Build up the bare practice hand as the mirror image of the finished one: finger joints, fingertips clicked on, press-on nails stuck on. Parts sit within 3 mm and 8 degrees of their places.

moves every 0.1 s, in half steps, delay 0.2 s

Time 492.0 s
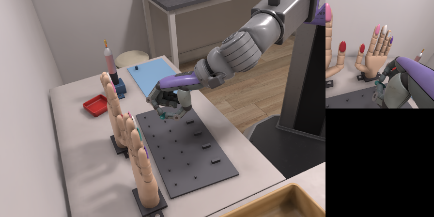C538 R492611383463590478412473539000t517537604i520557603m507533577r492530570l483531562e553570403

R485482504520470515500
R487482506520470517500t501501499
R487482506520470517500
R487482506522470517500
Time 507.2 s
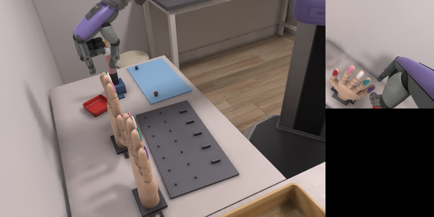C538 R461579394500600500408500461013t515524622i516568623m506536587r491531578l482533570e507532419

Rt500504499i500499500m500499500
R502500502t501508498i501495499m500499498r500500498l501500499
Rt501513496i502487497m500498496r500499496l501499496
Rt499499501i499504501m500501501r500500501l500500501
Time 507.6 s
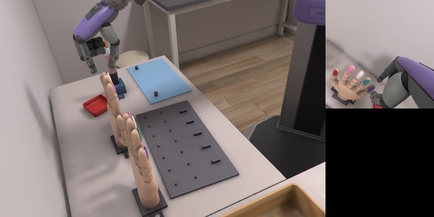C538 R461579394500600500408500461009t515527621i515565623m506536586r491531578l482532570e507532419

hold
R502502500l500501502
R502510500t500497501l500501502
R502520502t500501500i500499500
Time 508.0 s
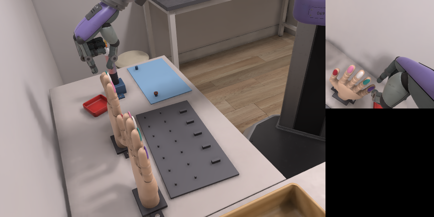C538 R461579394500600500408500461008t515529622i515566623m506536586r491531578l482532570e507532420

R500530502i500499500
R500530502t500505500i500496500
R502524500t500505500i501494499r500500499
R502512500
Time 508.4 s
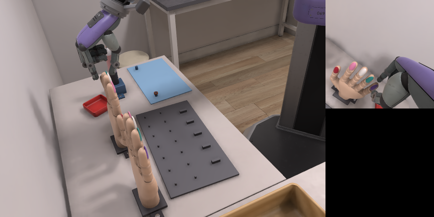C538 R461584394500600500408500461008t515528622i515567623m506536587r491531579l482532570e507535420

R502504500t500504500
R504500503t500504500i499505501
R508500503t500504500i499506501
Rt500501499i500502500
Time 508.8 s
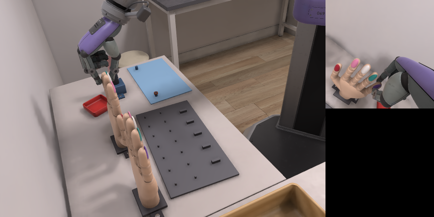C538 R461587394500600500408500461001t515533622i516562622m506536587r491531578l482532570e507538419

R504498503t501507498i501493499m500499498r500499497l501500498
Rt501505498i501493499r500499498
Rt500499500i500497500m500500499r500500499l501500500
Rt500492501i500502500m500500501
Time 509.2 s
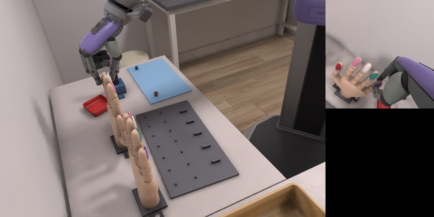C538 R461587394500600500408500461000t515537621i515565623m506536586r491531577l482532569e508539420

Rt500490501i500503500m500501502r500501501l500500502
hold
hold
hold
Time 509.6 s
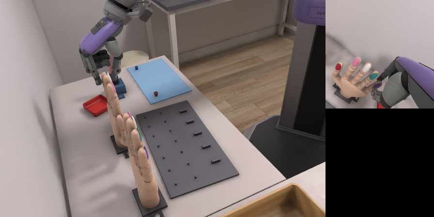C538 R461587394500600500408500461007t515530622i515567623m506536586r492531578l482532570e508539420

hold
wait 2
R502484500t500498500i500502500
R502468500t500494500i500506500
R504456503t500493500i500507500
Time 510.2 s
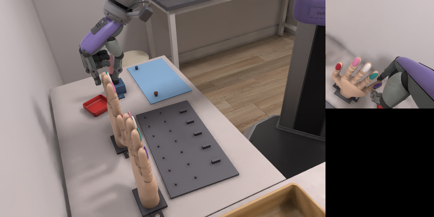C538 R461587394500600500408500461010t515527622i515568623m506537587r492532578l482532570e508539420

R509452505
R529454510
R552456516502500500500
R575462523
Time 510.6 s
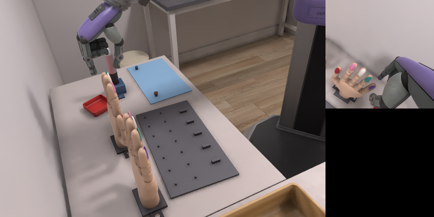C538 R463578395500600500408500461020t515521622i515575623m506537587r492532578l482532570e509532420

R589466527500498500500
R589474527
R579480524
R560484519
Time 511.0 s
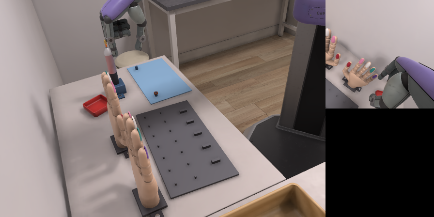C538 R478571399499600500408500461021t515520622i515575623m506537587r492532578l482532570e522526424

R540488514
R519492507
hold
hold
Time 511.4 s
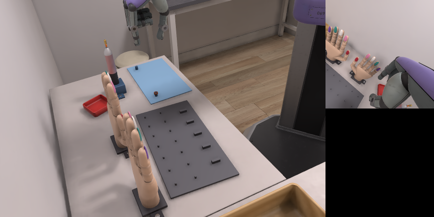C538 R489568403499600500408500461021t515520622i515575623m506537587r492532578l482532570e534524429

hold
hold
hold
hold
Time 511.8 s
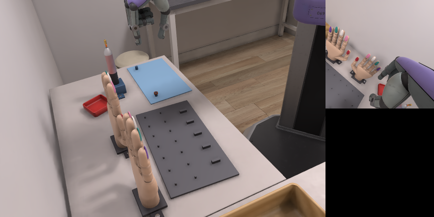C538 R489568403500600500408500461021t515520622i515575623m506537587r492532578l482532570e535523429

hold
hold
hold
hold
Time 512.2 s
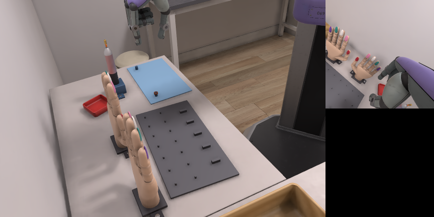C538 R489568403500600500408500461021t515520622i515575623m506537587r492532578l482532570e535523429

hold
hold
hold
hold
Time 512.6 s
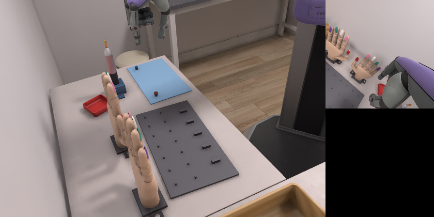C538 R489568403500600500408500461021t515520622i515575623m506537587r492532578l482532570e535523429

done
